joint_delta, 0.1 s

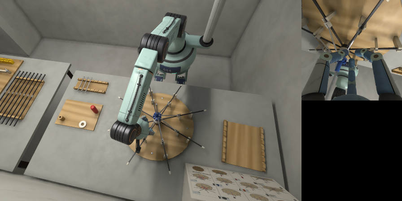R joints 8 50 50 8 96 103, 531 -53 129, -43 18 -89, -38 -92 0, 19, tips 0 -18 146, 15 9 146, -15 9 146. Torso joints 203. Base. Camera 793 63 929, -46 -14 -88, -20 98 -5

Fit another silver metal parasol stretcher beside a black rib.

R534456571486454447501t500501500i500501500m500501500 B500500500
